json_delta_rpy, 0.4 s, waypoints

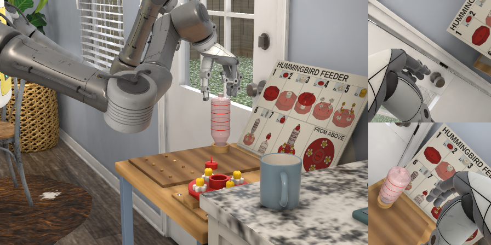R 684 -111 213, -1 -1 -100, 90 44 -2, 81, tips 11 2 134, 26 99 136, 7 99 135, -11 43 71. L 698 212 312, 18 27 -95, -98 3 -18, 104, tips 9 10 133, 25 -112 135, 6 -113 135, -11 -113 131. Base. Camera 280 -1519 508, 21 95 -25, 98 -22 -1

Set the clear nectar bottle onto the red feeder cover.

{"right": {"position": {"x": 37.6, "y": 108.9, "z": -1.7}, "rotation": {"roll": 0.7, "pitch": -0.2, "yaw": 26.6}, "grip": 0.79, "thumb": {"thumb_x": -0.4, "thumb_y": -0.4, "thumb_z": 0.2}, "index": {"index_x": 0.0, "index_y": 0.2, "index_z": 0.0}, "middle": {"middle_x": 0.0, "middle_y": 0.2, "middle_z": 0.0}, "ring": {"ring_x": 0.0, "ring_y": -0.2, "ring_z": 0.0}}, "left": {"position": {"x": 0.1, "y": 0.8, "z": -0.4}, "rotation": {"roll": 0.0, "pitch": 0.1, "yaw": 0.0}}, "base": {"forward": 0.0, "left": 0.1, "turn_left": 0.0}}
